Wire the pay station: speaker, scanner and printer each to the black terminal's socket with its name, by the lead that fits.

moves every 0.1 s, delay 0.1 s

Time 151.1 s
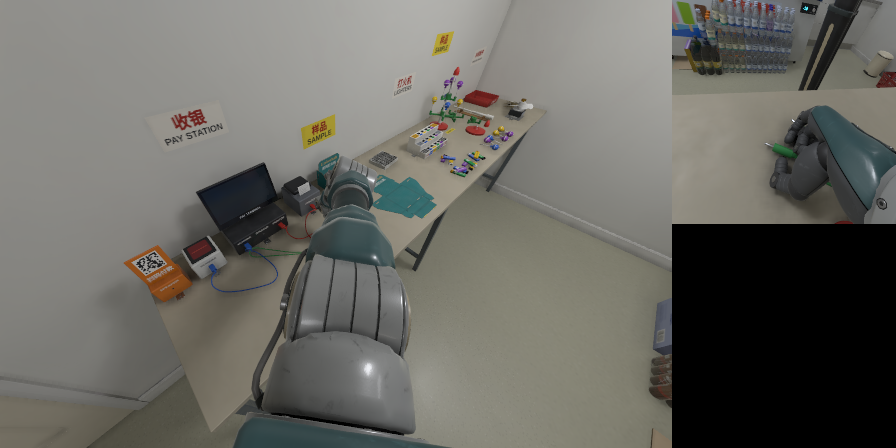C548 R522681385540591507517500402011t518528606i517566607m506543574r490540566l479539560e510578355 E417548

hold
R500500498t500503500i501495500
Ri501495500
Rt500502500i501495500
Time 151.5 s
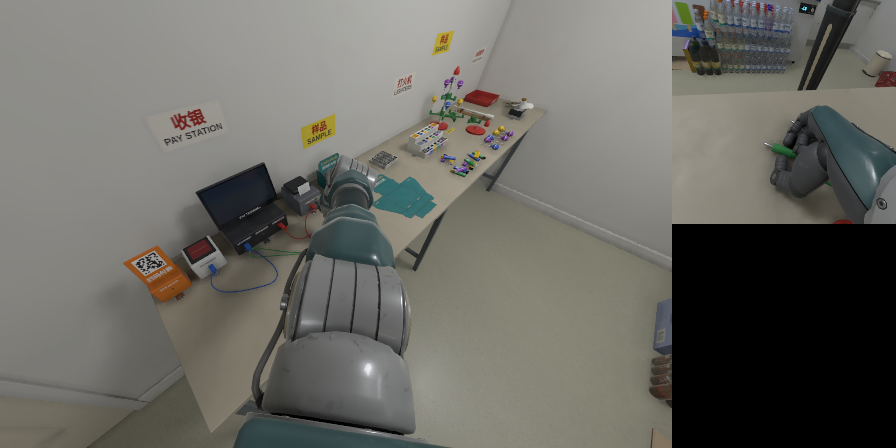C548 R522681385540591506517500401005t518532607i518561608m506543574r490540566l479539560e510578355 E417548

Rt499502500i500495500
Rt499503500i500497500
Rt499501499i500498499
R500500499t500504498i501495498m500500497r500500498l500501498
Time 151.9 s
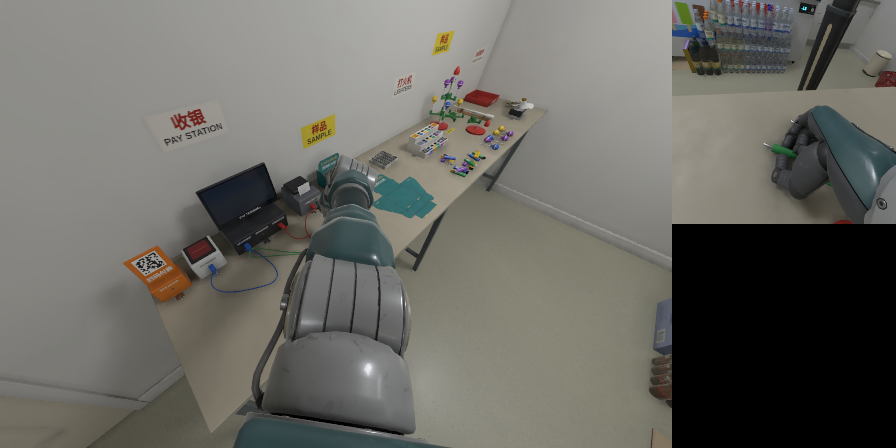C548 R522681385540591506517500401002t518534607i518557608m506543574r490540566l479539560e510578355 E417548

Rt500505497i501494497r500500497l501500497
Rm500500497r500500497l501501497
Rt500505498i501494497m500500497r500500497l501501497
Ri501495498m500500497r500500497
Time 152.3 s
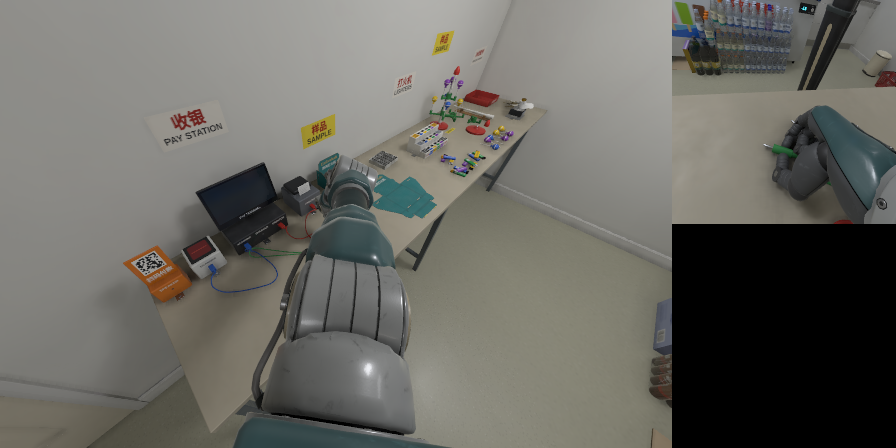C548 R522681385540591506517500401000t518534606i519556608m506543571r490540563l479539557e510578355 E417548

Ri501494497m500500497r500500497l500500498
Rt501506497m500500497r500500497l500500498
Rt501508496i502492495m500500497l500500498
R500499498t501509496i502491495m500500497r500501497l500501498
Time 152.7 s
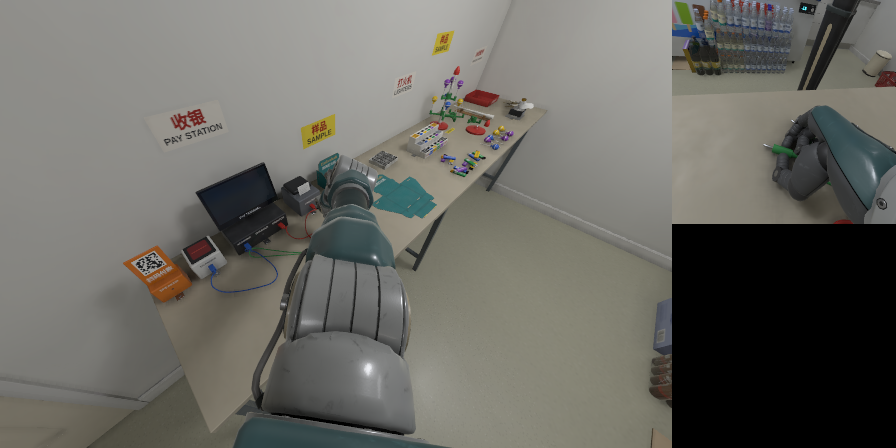C548 R522681385540591506517500401000t518534606i519556608m506544568r490540560l479540554e510578355 E417548

R500495498t500506498i501493497m500500497l500501498
R500490498t500503499i500496499m500501498
R501481499i500496498r499501499l500501499
R500473499t501504498r499502499
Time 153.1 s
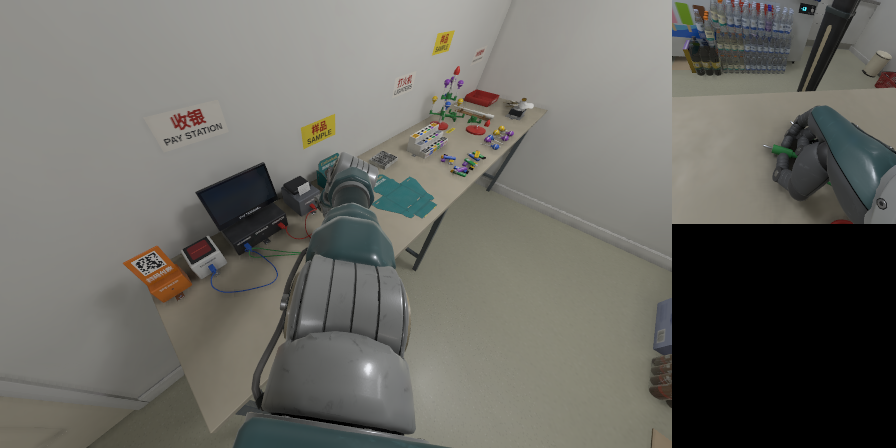C548 R521680384540591506517500401000t517534606i519556608m506544564r490541557l478541552e511575355 E417548

R498470497500497500500
R495471495500493500500
R489477493500488500500
R484483491500483500500
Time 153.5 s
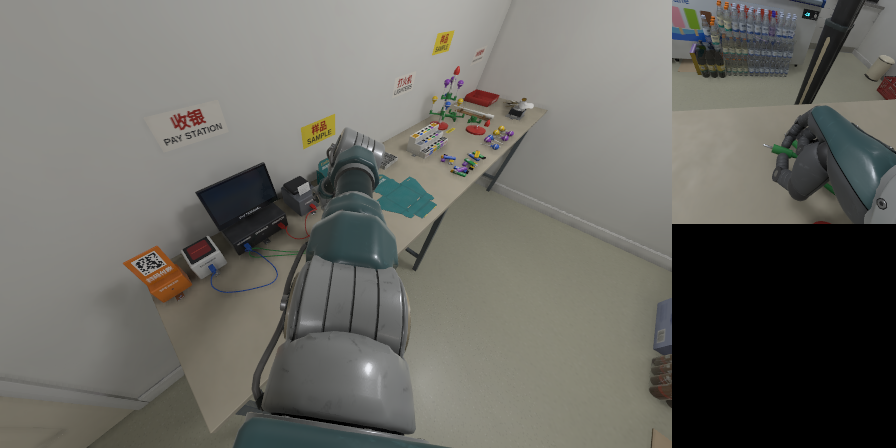C548 R520668384540591509522500402001t518534606i519556608m506545564r490542556l478542551e512562357 E417548

R480488489500478500500
R478490489500475500500
R476492489500475500500
R476492489500475500500t500504498
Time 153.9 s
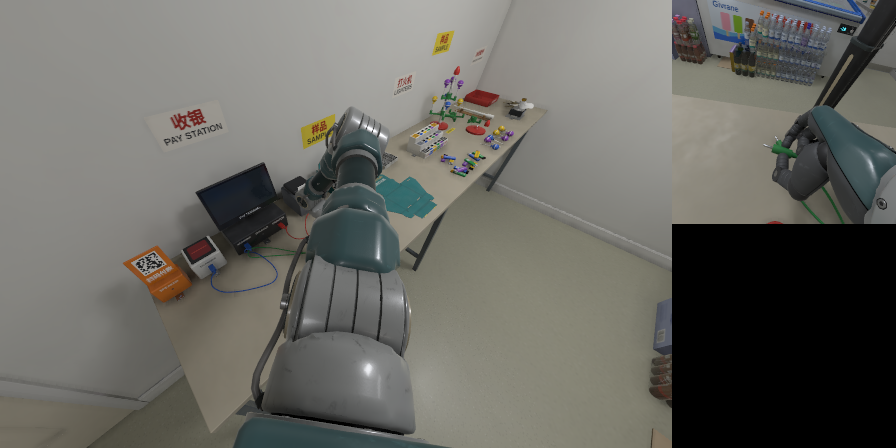C548 R512662381535591520550500413001t518534606i519556608m506545564r490542556l478542551e513554358 E417548

R476493489500475500500
R476495490500474500500
R475497491500474500500
R474498492500475500500
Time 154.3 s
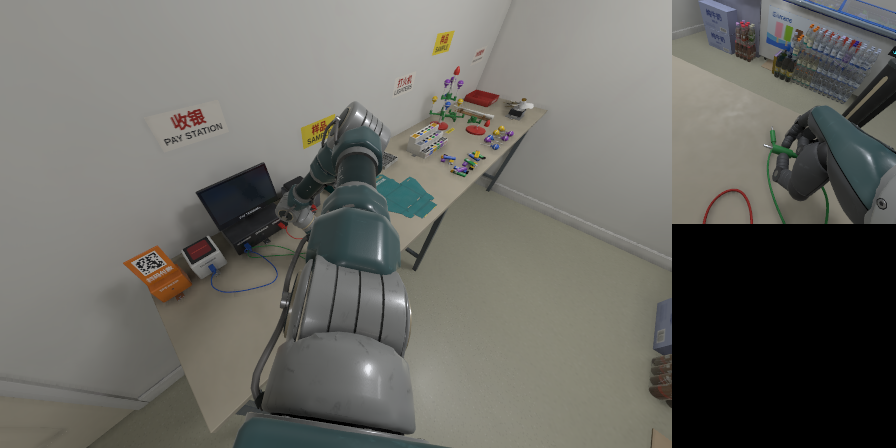C548 R502660377525591532578500438001t517534606i519556608m506545564r490542556l478542551e513553358 E417548

R474499493500475500500
R473501494501474500500
R472503495501474500500
R472504496500475500500i501495497
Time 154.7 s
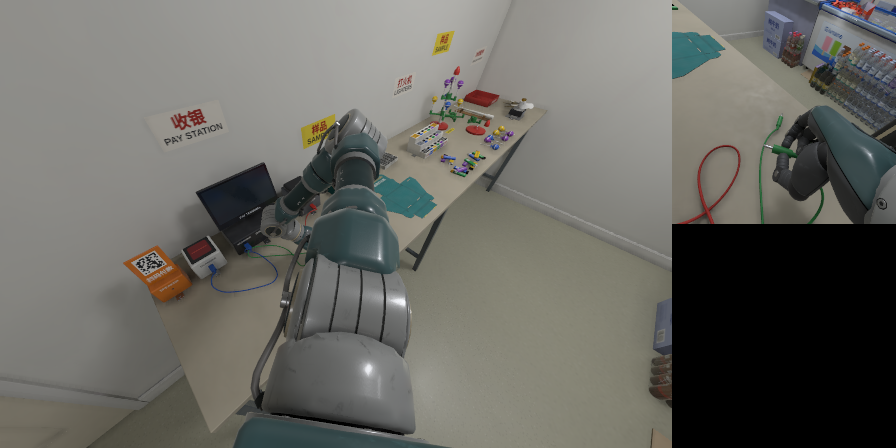C548 R490660375512591539596500472001t517534606i519556608m506545564r490542556l478542551e512557358 E417548

R471506497500475500500
R470507498500474501500
R470508498500474501500
R469509499501474500500
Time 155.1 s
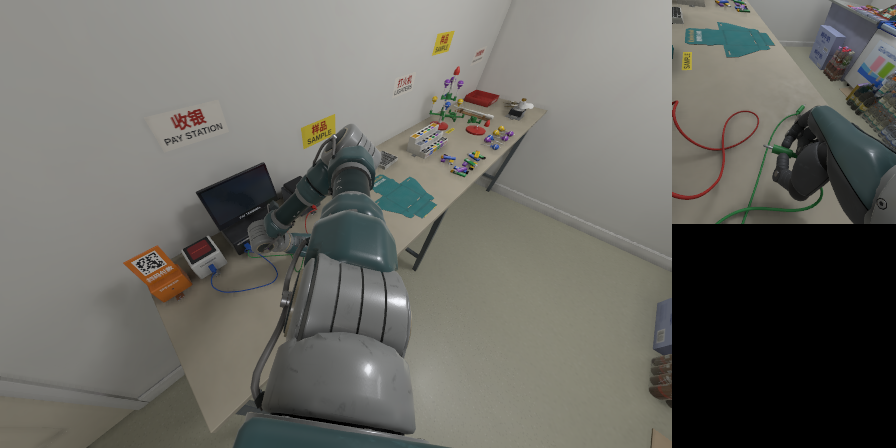C548 R477662375497592540600500509001t517534606i519556608m506545564r490542556l478542551e510564358 E417548

R469511500501474500500
R469511501500475501500t500505498i501494497
R472510501500477501500t501506497
R477509501501481500500t501507497i502492496m500501499
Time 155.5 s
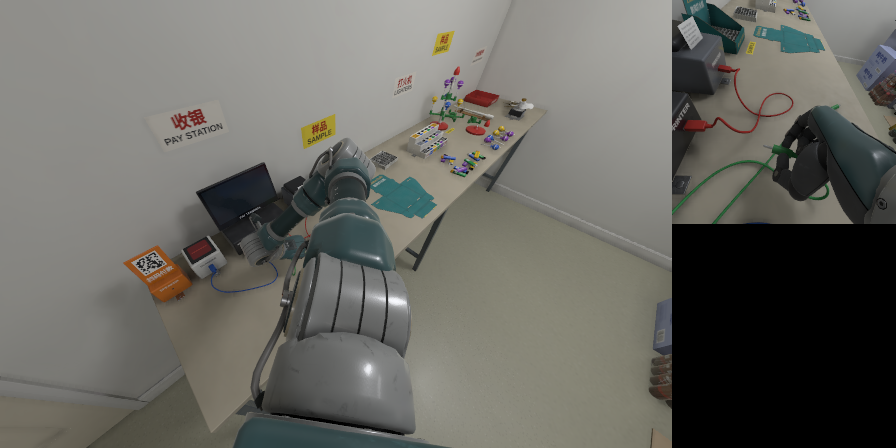C548 R462667375482592536589500545001t517534606i519556608m506545564r490542556l478542551e508570357 E417548

R484506500501487500500t501508496i502492495
R490503500500492501500t501505498i501494497
R496501499500496501500t501504498i500496498
hold
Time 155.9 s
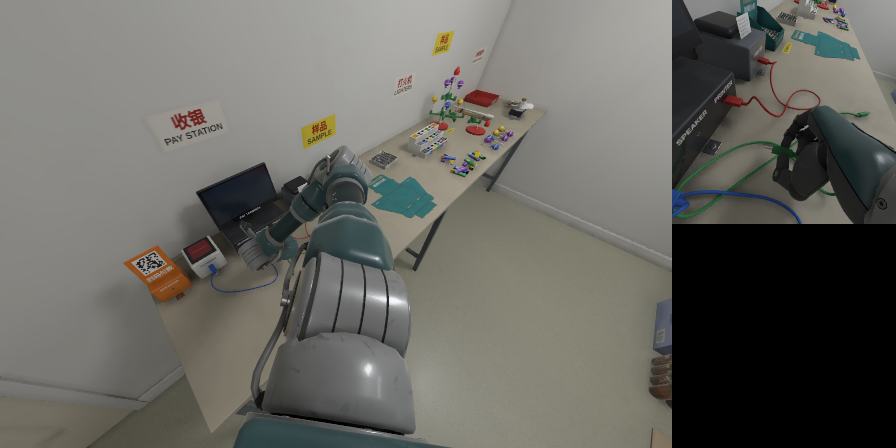C548 R454670376475591531578500563001t517534606i520555608m506545563r490542556l478542551e507574356 E417548

Rm500499501
hold
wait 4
R501499500
hold
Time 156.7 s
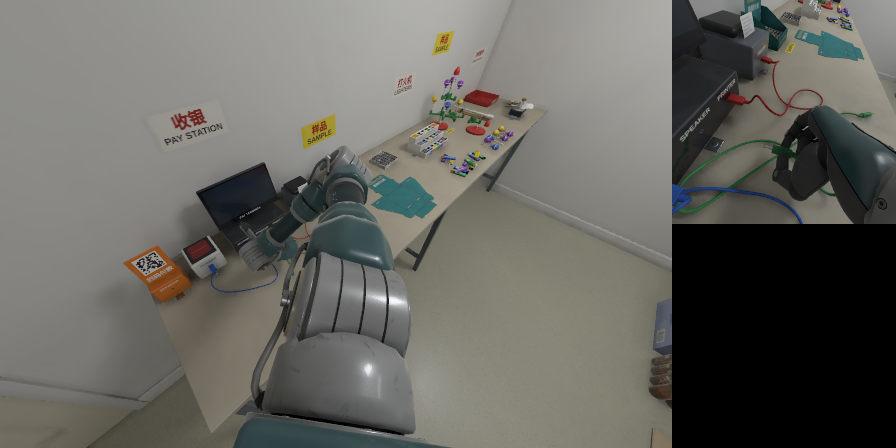C548 R454670376474591531577500564001t518534606i519556608m506544564r490542556l478542551e507574356 E417548

hold
hold
R497500502
R493501506500499500500
R486502513
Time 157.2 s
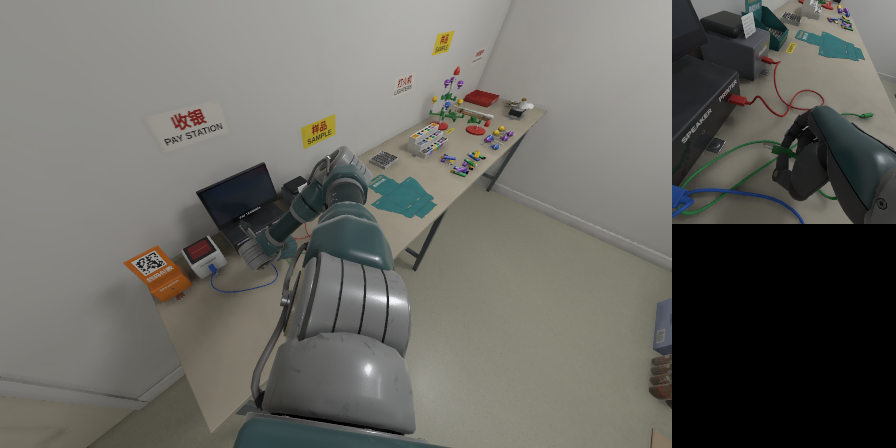C548 R453670377474591531577500564001t518534606i519556608m506545564r490543556l478542551e506574356 E417548

R480503519500498500500
R477503521
R478503520501498500500
R483502515e489508497
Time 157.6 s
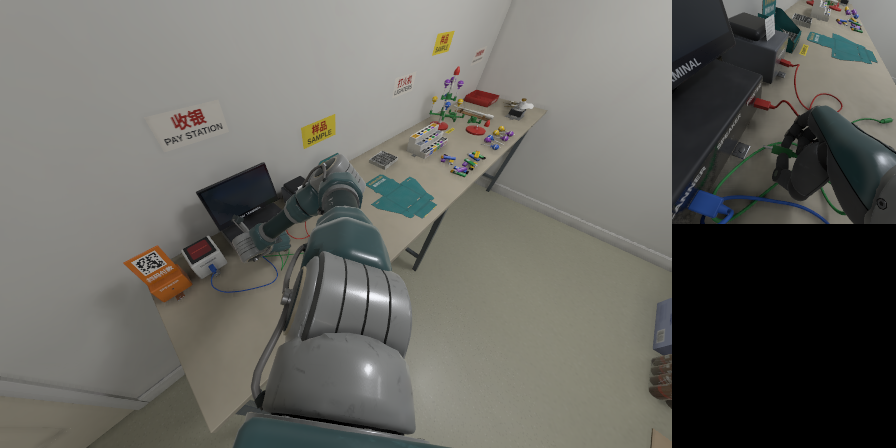C548 R445672385474592530576500566001t518534606i519556608m506545564r490543556l478542551e504578355 E417548

R490501509
R496500504
hold
hold
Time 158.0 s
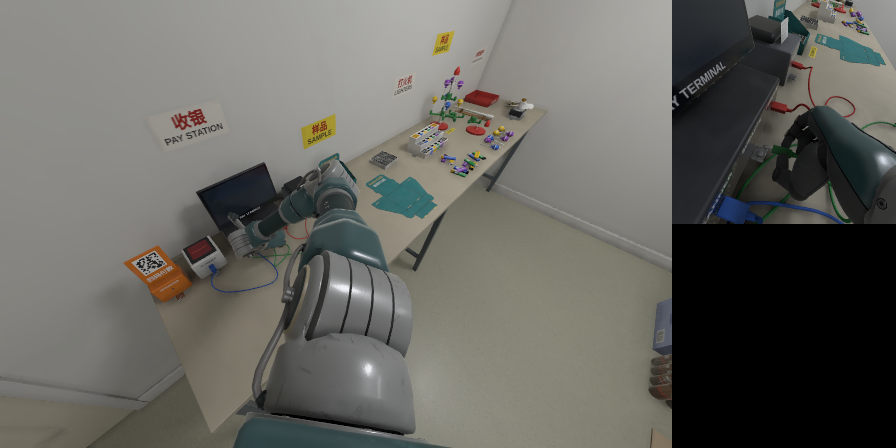C548 R441673389473591530575500566001t518534606i519556608m506545564r490543556l478542551e500581354 E417548

hold
R499499500500502500500
R497499502500503500500
R495499503500504500500
R495498503500504500500
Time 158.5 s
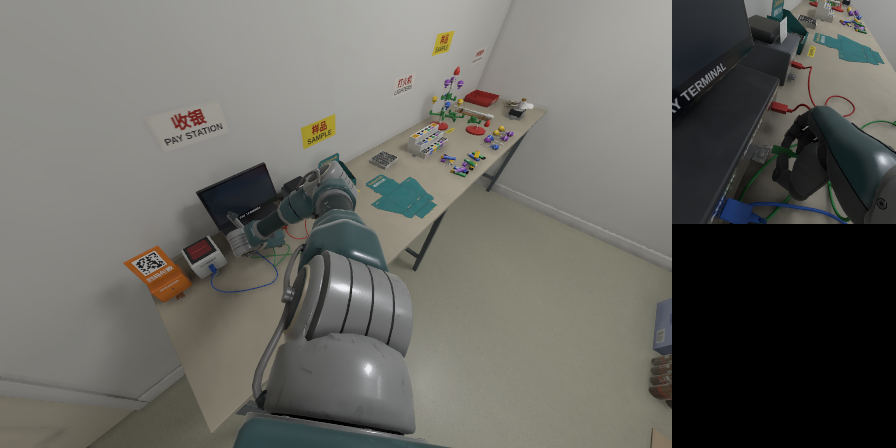C548 R440673390474591531576500565001t518534606i519556608m506545564r490543556l478542551e499582354 E417548

R497498503
R498499502
R499499501
R499499501
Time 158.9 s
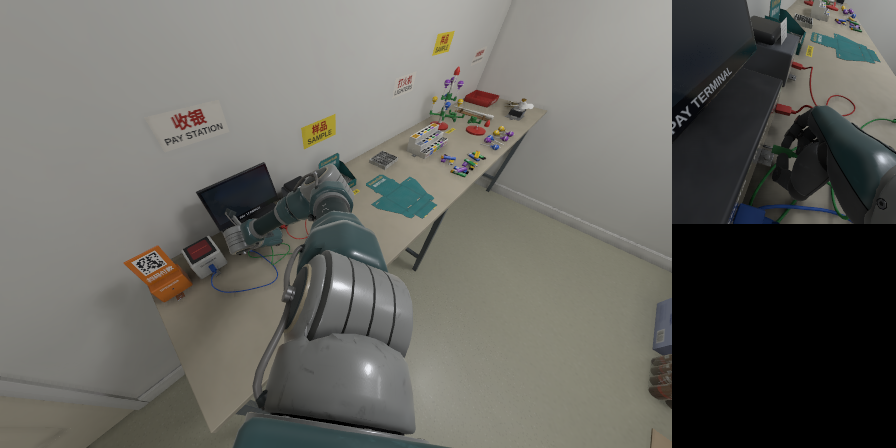C548 R438673391475592532579500562001t518534606i519556608m506545564r490543556l478542551e498583353 E417548

R499499500
R499499500
R500500500
R501501500
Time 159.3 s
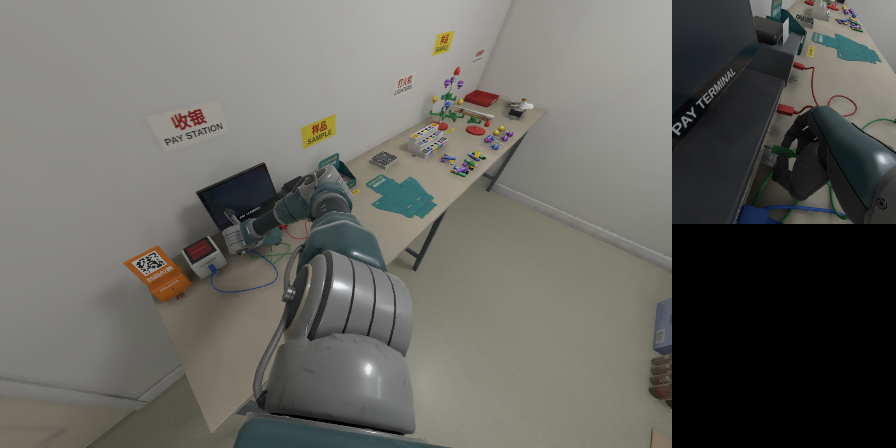C548 R438673392475592532579500562001t518534606i519556608m506544564r490543556l478542551e497584353 E417548

R501500500
hold
R500496499
R499495499
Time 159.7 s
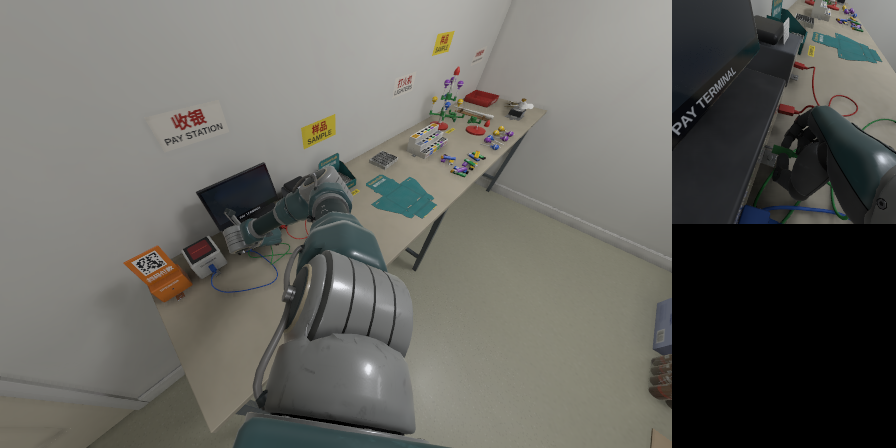C548 R437673392475592532578500562001t517534606i519556608m506545564r490543556l478542551e497584353 E417548

hold
R500500499
R500501500
R500501501i501495497
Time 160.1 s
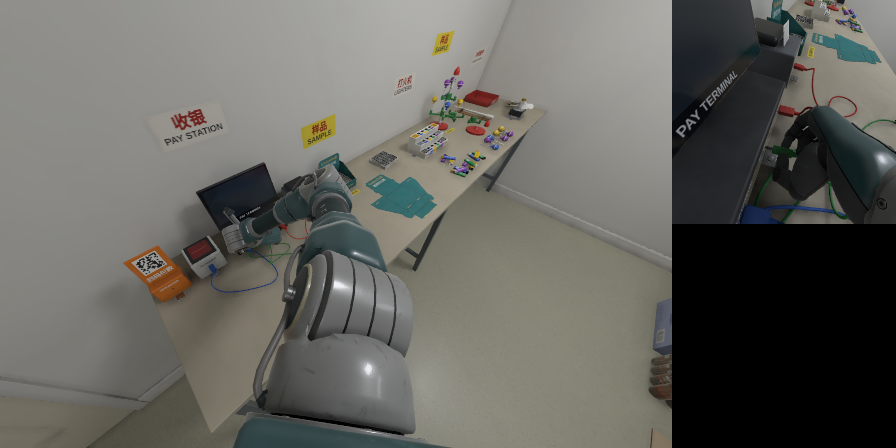C548 R437672392475591532579500562001t517534606i519556608m506545564r490543556l478542551e497584353 E417548

Rt501505498i501494497
Rt501506497i501493496m500501499
Rt501507497
Rt502508496i502492495
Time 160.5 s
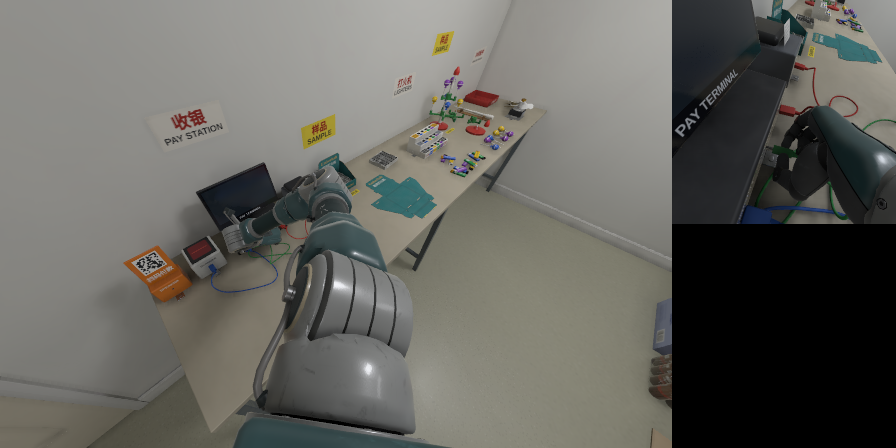C548 R437673393475592532579500562001t517534606i519556608m506545563r490543556l478542551e496584353 E417548

Rt502509496i502491495
R499499501
R497499503
R496498504
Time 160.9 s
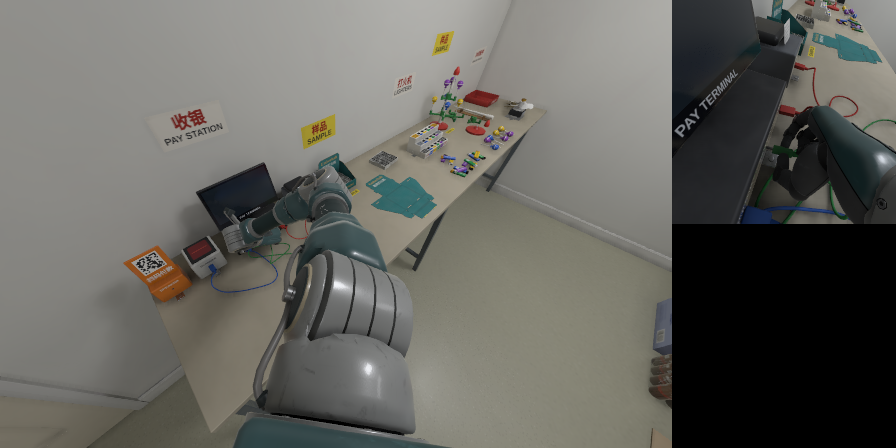C548 R437673393475592532579500562001t517535606i520556608m506545563r490543556l478542551e496584353 E417548

R497499503t502507497i501493496
R498498502t501502499i500497499
Rt501499500i500501500
R498499501t501498500
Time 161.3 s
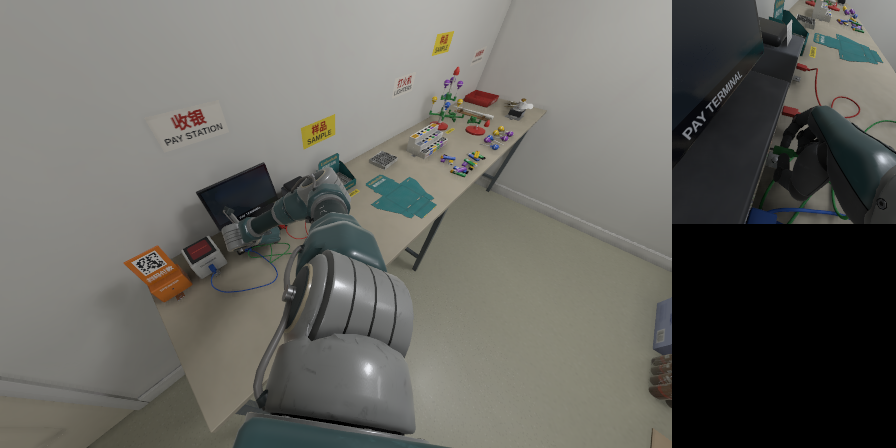C548 R436673394475592532579500562001t516535606i520556608m506545563r490543556l478542551e495585353 E417548

Rt501497500i500502500
Rt500497500i500503500
Rt500495500i499507500m500499502r500499501l500499501
Rt500498500m500499505r500499504l500500503
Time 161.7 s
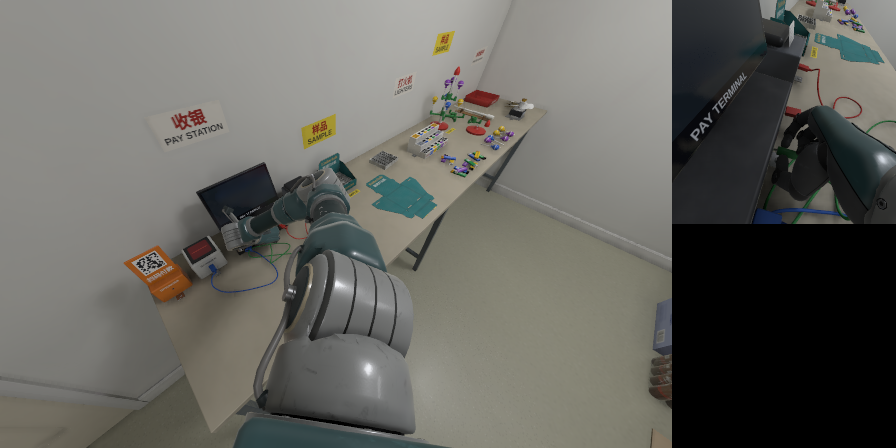C548 R435673394475591532579500562005t517532606i520558608m506545563r490543556l478542551e496585352 E417548

Ri498504500m500500506l500499504
Rm500500506r500499507l501497504
Rm500500505l501498504
R503499497500499500500m500499505r500499505l501499504
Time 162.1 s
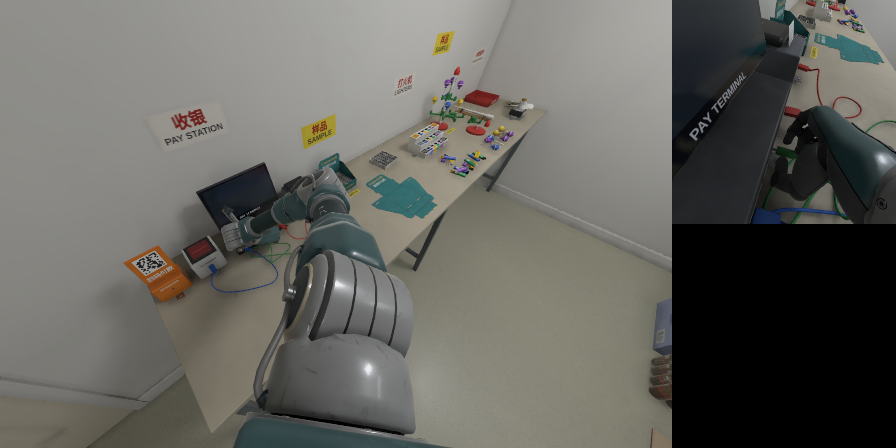C548 R435673394475592532579500562010t517529606i518564608m506545569r490541561l478540555e496585352 E417548

R505499495500498500500r500500502
R509500492500496500500r500500501
R511500489500494500500l500500501
R509500490500495501500
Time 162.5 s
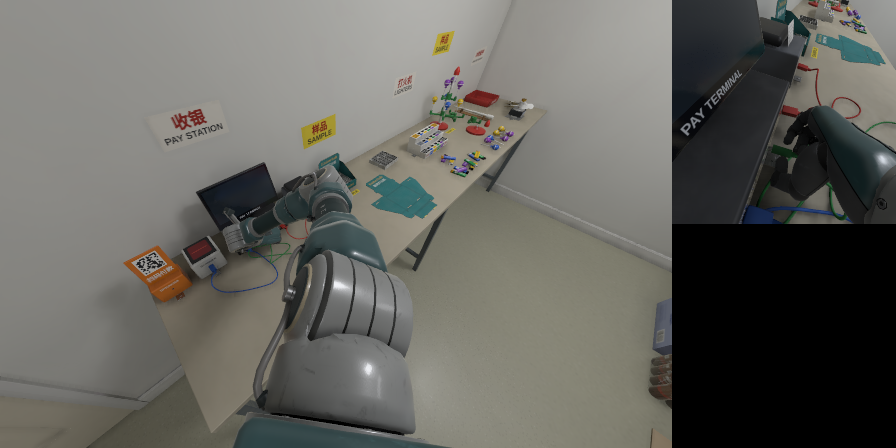C548 R437673392474592531577500564009t517530606i518564608m506544574r490540566l479539559e498583353 E417548

R506500493500497501500
hold
hold
Rt500502501i500497500
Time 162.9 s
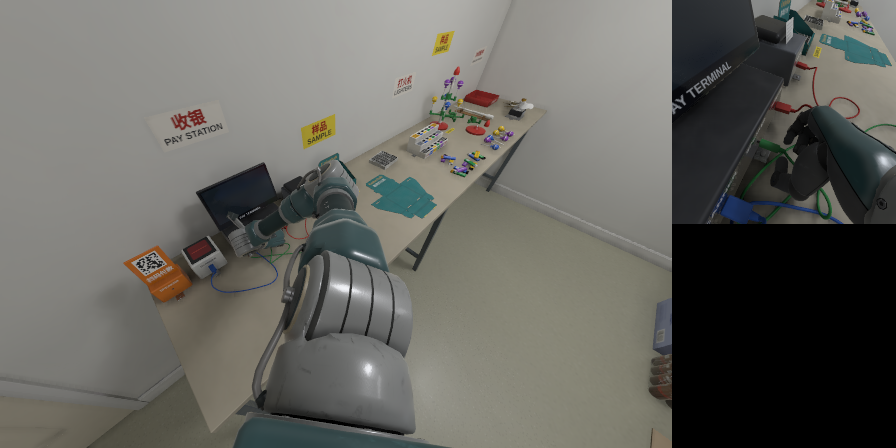C548 R439673390472591529573501568009t517530606i518564608m506544574r490540566l478539560e500581354 E417548

Rt500505501i500495500
Ri500495500
Rt500503500i500495500
Ri500495500
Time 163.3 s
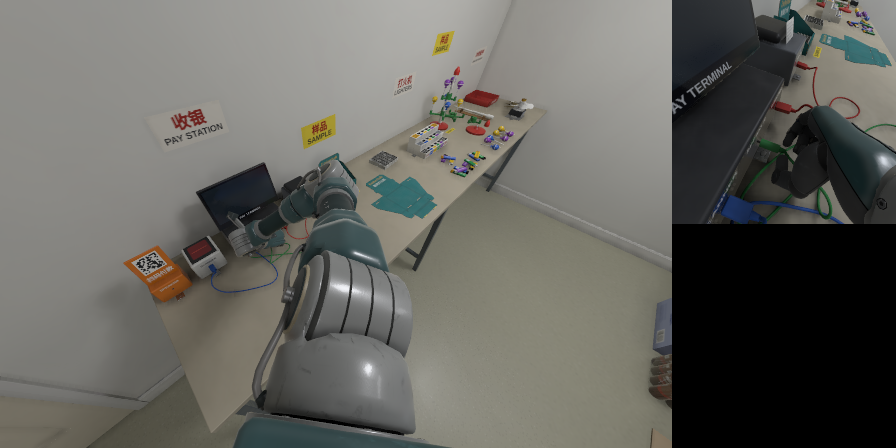C548 R439673390472591529573501568004t517533607i518560608m506544574r490540566l478539560e500581354 E417548

Rt500502500i501495500
Rt500502500i501495500
Rt500503499i501495499
Rt500504499i500500499
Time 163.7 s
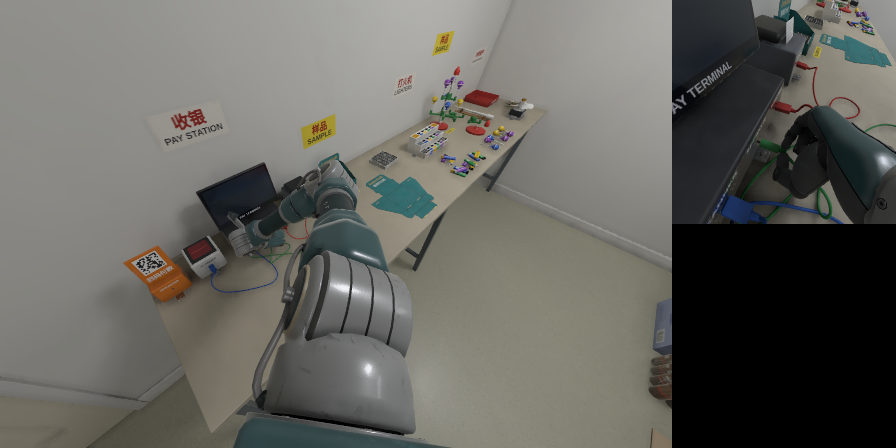C548 R439673390472591529573501568000t517535607i519555609m506544574r490540566l478539560e500581354 E417548

hold
Rt501501498i501496498
Rt501504497i501492497m500500498r500500498l501500498
Rt502508495i502489494m500500497r500500497
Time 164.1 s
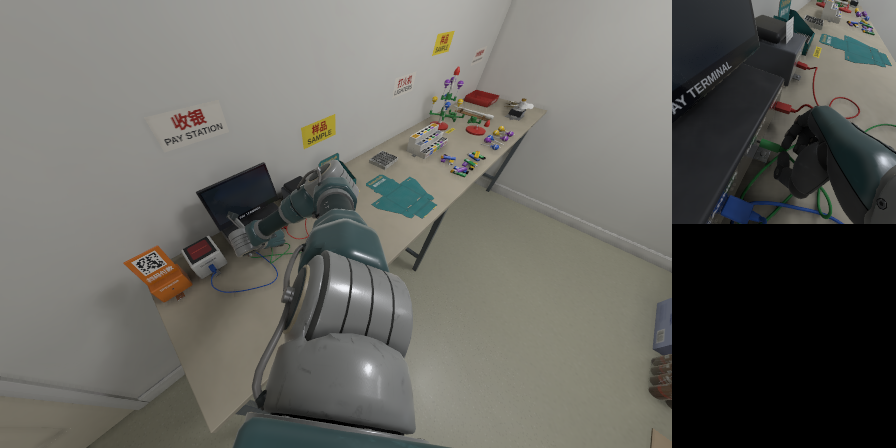C548 R439673390472591529573501568000t517537607i519556608m506544574r490540566l478539560e500581354 E417548

Ri502490494m500500497l501500497
Rt501509495m500500497r500500497
Rm500500497r500500497l501500497
Rm500500497
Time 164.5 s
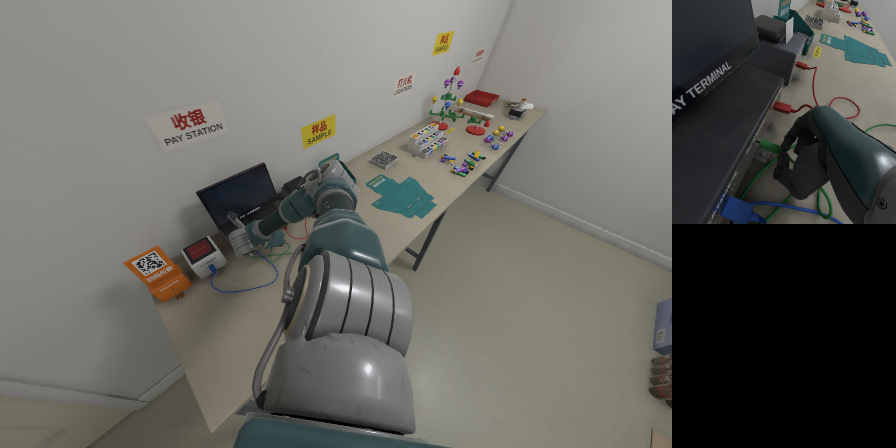C548 R439673390472591529573501568000t517537606i519553608m507544570r490540562l479539556e500581354 E417548

Ri502491495m500500497r500500497l500500498
Rm500500497l500500498
Rt501511494i502489493m500500497r500501497
R499500501t502515492i503486491m500500497l500501498
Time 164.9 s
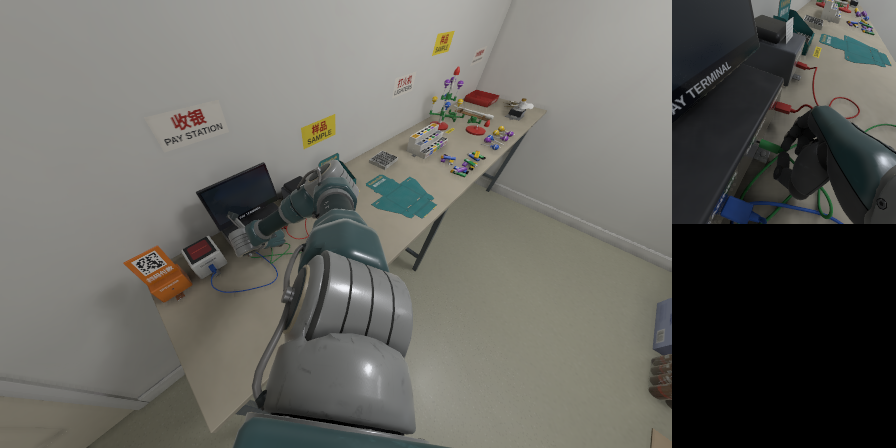C548 R439673390472591529573501568000t517537606i519553608m507544566r490540559l479539553e500581354 E417548

R498500503m500501498
R497499504501499500500i503485490m500501498r500501499l500501499
R495498505t503515491l500501499
R495497506r499501499l500501499
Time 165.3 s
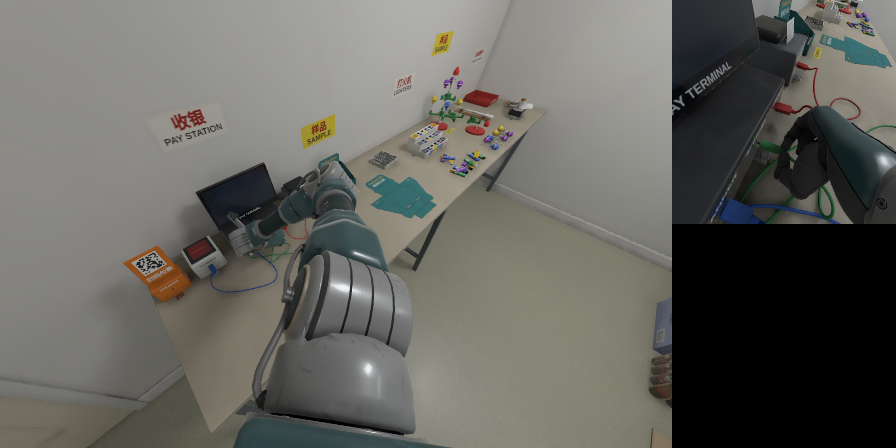C548 R439674391472591530573500568000t517537606i519552608m507545563r490541557l478540552e499582354 E417548

R494496507r499501499l500501499
R493495507
R491495507
R490496506
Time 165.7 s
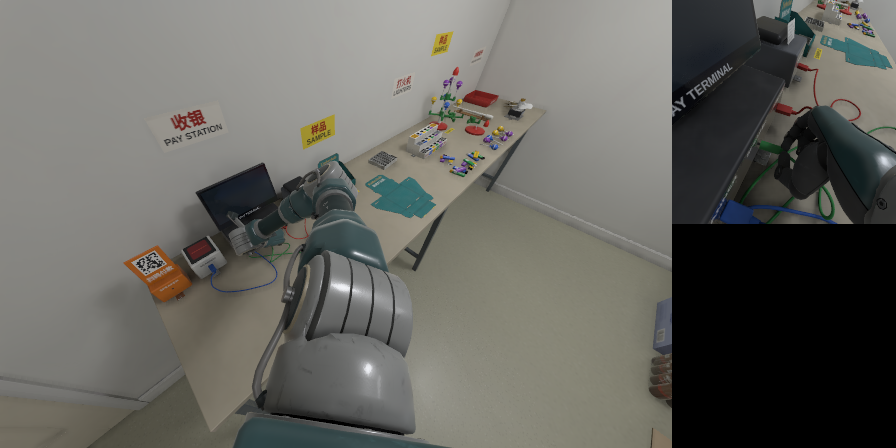C548 R439673392473592529573500569000t516537606i519552608m507545563r490542556l478542551e498582355 E417548

R489496505
R490497505
R493498503
R494499504
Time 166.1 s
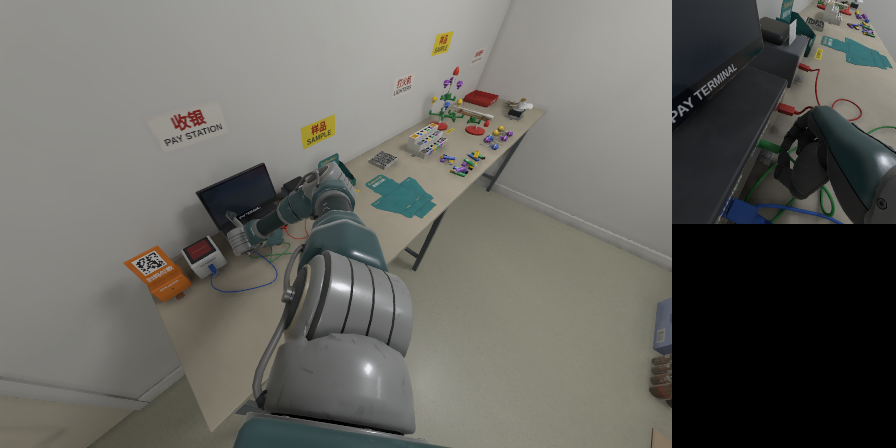C548 R438673392473592530573500568000t517537606i519553608m507545563r490542556l478542551e498582354 E417548

R494499505
R495498505
R495497505
hold
R494497505
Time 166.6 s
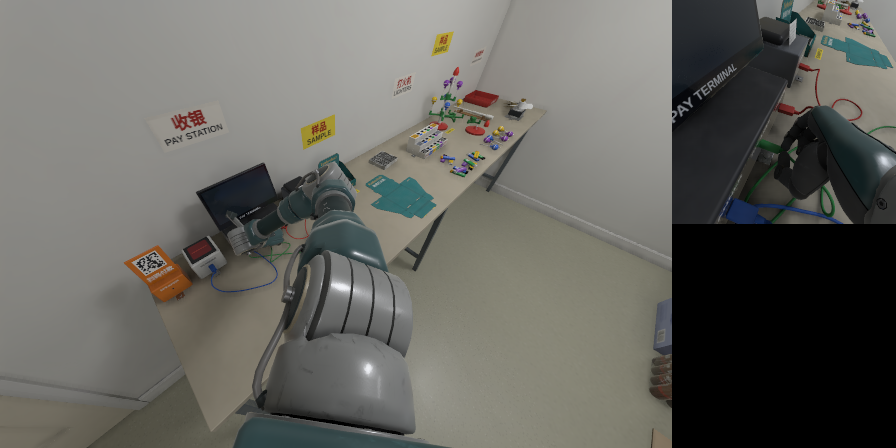C548 R438673392472591530573500568000t517537606i519552608m507545563r490542556l478542551e498582354 E417548

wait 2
R496497504t503514492i503486491r500501500
R498498502t503513493i503487492
R500498500
R502499498500500500500t502512494i502488493
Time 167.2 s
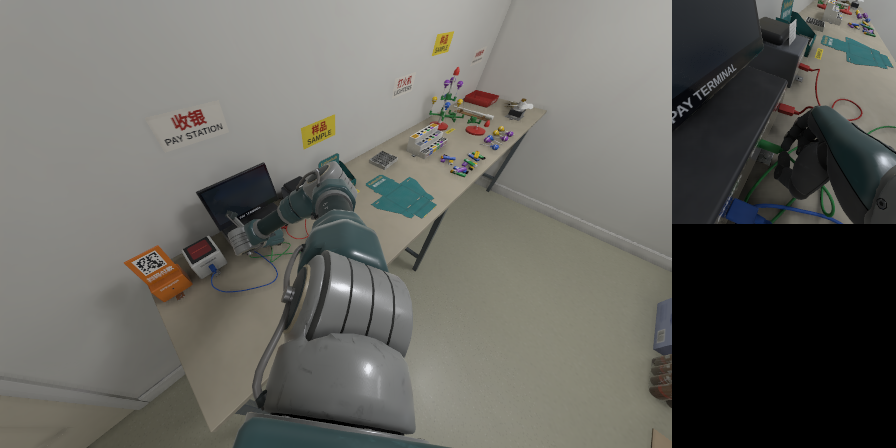C548 R438673392472591530573500568000t517537606i519552608m507545563r490543556l478542551e499582354 E417548

R504499497
R505499495
Ri502488492
hold
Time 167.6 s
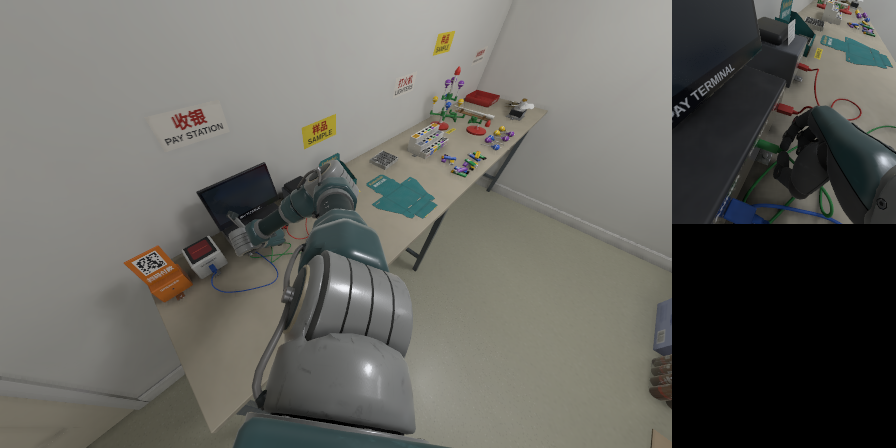C548 R440673390472591530573500568000t518537607i520553609m507545563r490543556l478542551e500581354 E417548

hold
R502500498
R500500500
R499500501
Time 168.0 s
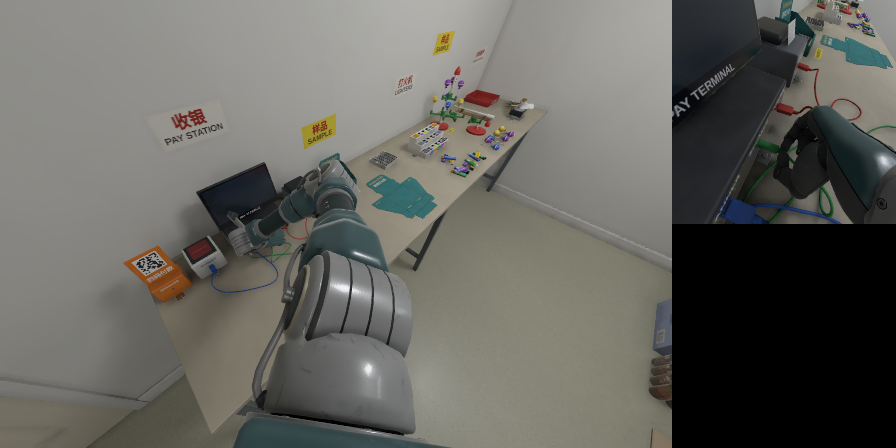C548 R439673391472591530573500568000t518537607i519552608m507545563r490543556l478542551e500581354 E417548

R498500503i502489493
R499499502t501507496i501495496m500500502r500499502l500499501
R500499501t500498500i499506499m500499507r501496504l501498505
Rt500491500i498513500m500500508r500498508l501498508
